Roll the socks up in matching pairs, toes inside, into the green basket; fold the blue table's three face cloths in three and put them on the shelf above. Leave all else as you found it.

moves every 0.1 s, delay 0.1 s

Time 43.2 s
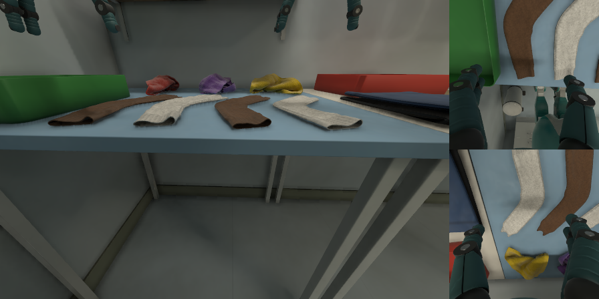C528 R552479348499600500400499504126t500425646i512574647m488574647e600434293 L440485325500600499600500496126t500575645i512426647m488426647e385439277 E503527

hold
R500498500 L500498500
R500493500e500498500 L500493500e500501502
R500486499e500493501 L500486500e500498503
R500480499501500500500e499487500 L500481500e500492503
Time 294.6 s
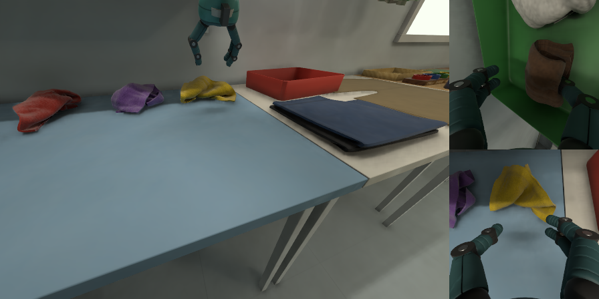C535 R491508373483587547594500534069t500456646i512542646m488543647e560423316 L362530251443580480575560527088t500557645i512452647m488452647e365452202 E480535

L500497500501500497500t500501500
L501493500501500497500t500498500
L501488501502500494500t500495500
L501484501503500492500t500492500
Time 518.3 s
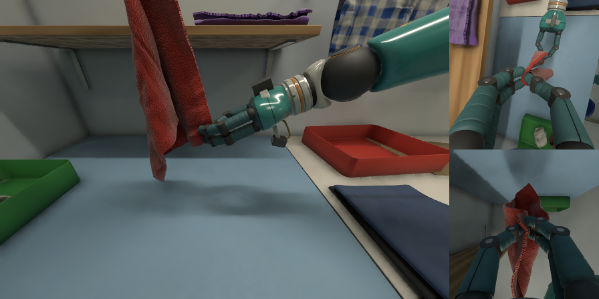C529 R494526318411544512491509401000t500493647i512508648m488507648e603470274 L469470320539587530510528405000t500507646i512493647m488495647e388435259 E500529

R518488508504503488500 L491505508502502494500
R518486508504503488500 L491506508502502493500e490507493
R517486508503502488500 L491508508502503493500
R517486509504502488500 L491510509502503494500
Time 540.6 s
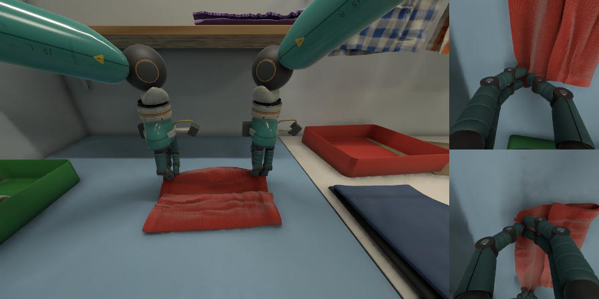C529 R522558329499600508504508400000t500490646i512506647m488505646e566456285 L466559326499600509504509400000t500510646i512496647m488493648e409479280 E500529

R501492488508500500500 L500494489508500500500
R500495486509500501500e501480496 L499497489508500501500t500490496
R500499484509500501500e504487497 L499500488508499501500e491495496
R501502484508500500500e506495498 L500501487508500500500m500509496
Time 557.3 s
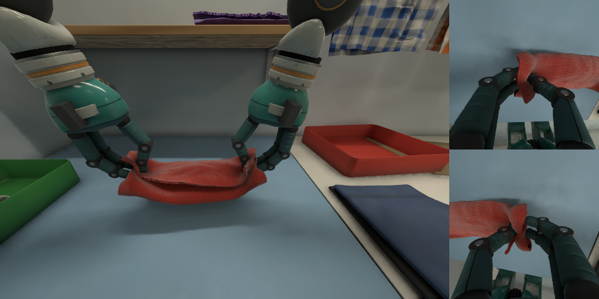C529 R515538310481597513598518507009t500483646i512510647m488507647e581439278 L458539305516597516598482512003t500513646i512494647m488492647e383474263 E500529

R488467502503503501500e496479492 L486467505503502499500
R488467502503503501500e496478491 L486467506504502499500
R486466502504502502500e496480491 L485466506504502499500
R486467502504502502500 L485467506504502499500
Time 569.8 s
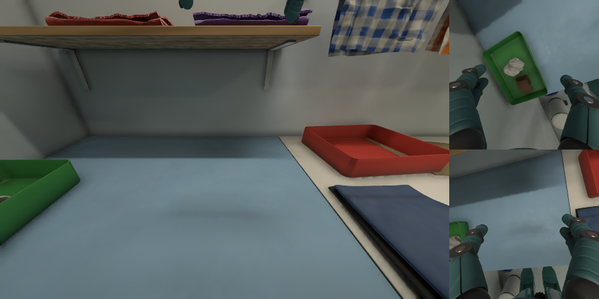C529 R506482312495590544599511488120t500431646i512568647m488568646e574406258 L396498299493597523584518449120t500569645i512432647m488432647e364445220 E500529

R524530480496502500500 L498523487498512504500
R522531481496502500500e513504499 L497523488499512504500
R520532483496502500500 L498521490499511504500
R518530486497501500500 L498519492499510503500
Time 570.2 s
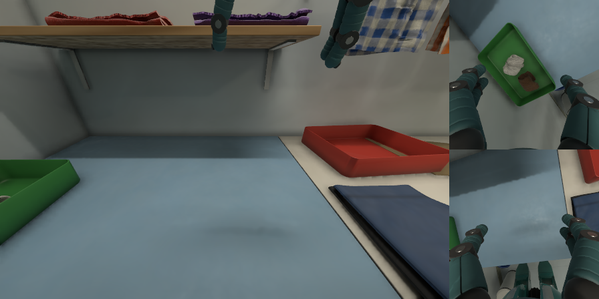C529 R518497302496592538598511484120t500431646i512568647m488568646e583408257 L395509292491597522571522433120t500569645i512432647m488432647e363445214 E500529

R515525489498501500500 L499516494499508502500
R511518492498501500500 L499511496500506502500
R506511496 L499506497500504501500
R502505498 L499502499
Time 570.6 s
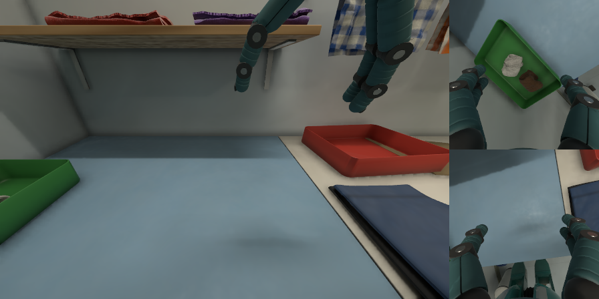C529 R524506297496593535598511482120t500431646i512568647m488568646e585411259 L394515290490597523562524425120t500569645i512432647m488432647e363444213 E500529

hold
hold
hold
hold
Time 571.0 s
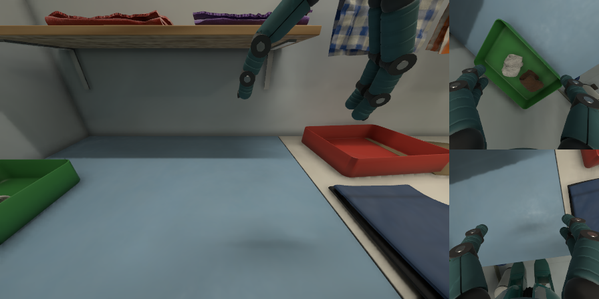C529 R524507297496593535598511482120t500431646i512568647m488568646e586411259 L394515290490597523561524425120t500569645i512432647m488432647e363444213 E500529

hold
hold
hold
hold
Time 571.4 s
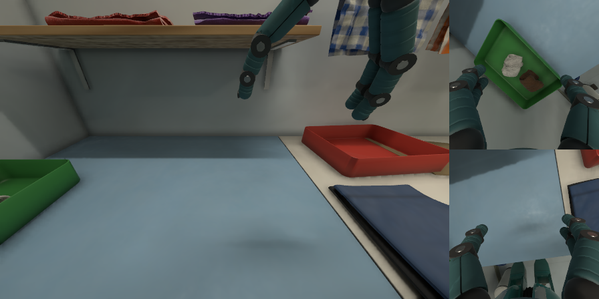C529 R524507297496594535598511482120t500431646i512568647m488568646e585411259 L394515290490597523561524425120t500569645i512432647m488432647e363444213 E500529

hold
hold
hold
hold
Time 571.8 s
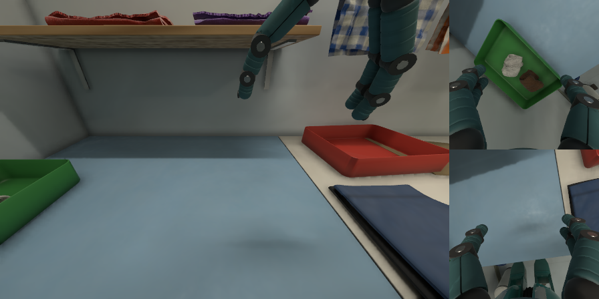C529 R524507297496594535598511482120t500431646i512568647m488568646e585411259 L394515290490597523561524425120t500569645i512432647m488432647e363444213 E500529

done
